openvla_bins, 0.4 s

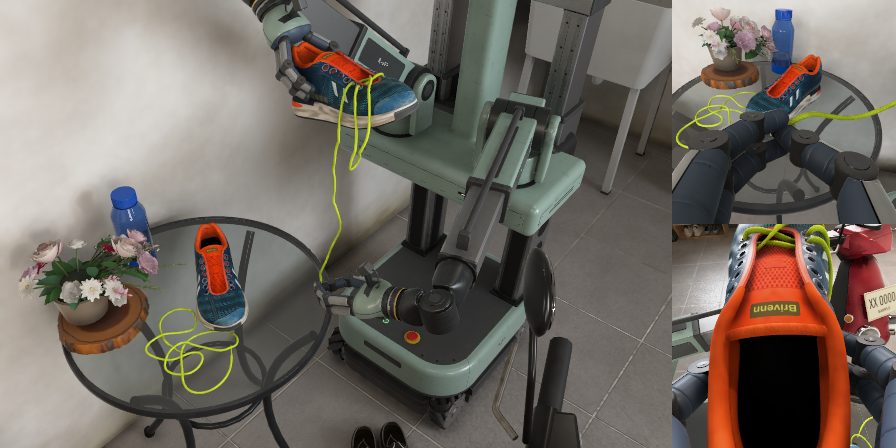R -21 -247 1121, 58 81 -6, -69 45 -56, 73, tips 0 -48 145, 12 43 147, -12 42 146. L -24 123 1243, -81 -11 57, 53 -54 65, 0, tips 0 2 145, 12 -5 147, -12 -2 145. Camera 1758, 1 -77 -64

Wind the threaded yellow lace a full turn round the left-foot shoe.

127 162 154 126 119 119 118 128 128 128 128 128 128 128 128 128 119 85 65 128 128 130 0 128 128 128 128 128 128 128 128 128
